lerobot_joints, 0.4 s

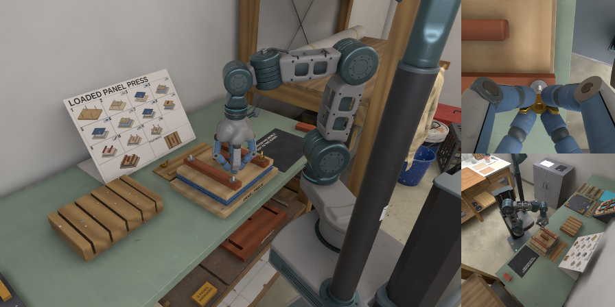R joints 19 -82 -12 117 1 75 -91, 343 179 143, 1 0 -100, -88 47 -1, 15, tips 0 -16 157, 18 0 157, 0 17 157, -16 0 157. Torso joints 545. Base. Camera -270 623 666, 69 -49 -54, -56 -82 2
{"j1.pos": 19.5, "j2.pos": -82.0, "j3.pos": -12.3, "j4.pos": 116.7, "j5.pos": 1.5, "j6.pos": 75.5, "j7.pos": -90.8, "grip.pos": 9, "thumb_x.pos": 0.0, "thumb_y.pos": -16.3, "thumb_z.pos": 156.5, "index_x.pos": 17.7, "index_y.pos": 0.0, "index_z.pos": 156.5, "middle_x.pos": 0.0, "middle_y.pos": 17.4, "middle_z.pos": 157.4, "ring_x.pos": -16.1, "ring_y.pos": 0.0, "ring_z.pos": 157.3, "t1.pos": 545.4, "forward.pos": 0.0, "left.pos": 0.0, "turn_left.pos": 0.0}

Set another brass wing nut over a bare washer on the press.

{"j1.pos": 19.8, "j2.pos": -81.5, "j3.pos": -10.6, "j4.pos": 118.9, "j5.pos": -0.7, "j6.pos": 72.1, "j7.pos": -90.7, "grip.pos": 0, "thumb_x.pos": 0.0, "thumb_y.pos": -12.8, "thumb_z.pos": 154.9, "index_x.pos": 11.5, "index_y.pos": 0.0, "index_z.pos": 153.8, "middle_x.pos": 0.0, "middle_y.pos": 8.5, "middle_z.pos": 153.6, "ring_x.pos": -8.4, "ring_y.pos": 0.0, "ring_z.pos": 153.6, "t1.pos": 545.5, "forward.pos": -0.1, "left.pos": 0.0, "turn_left.pos": 0.0}
